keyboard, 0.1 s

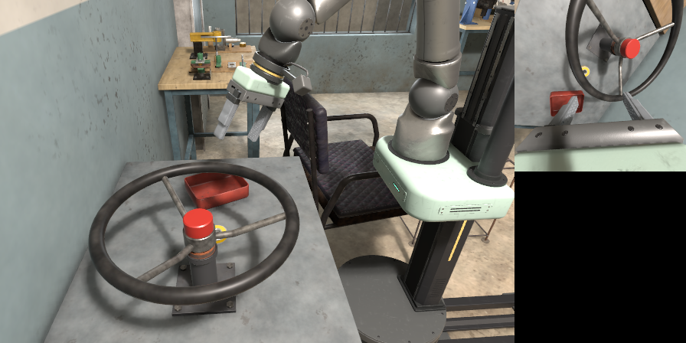R -37 309 622, -43 90 -11, -64 -39 -66, 84. Base. Camera 589, 0 54 84, 100 0 0

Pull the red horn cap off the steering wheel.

> a8 s16 k7 e7 l2
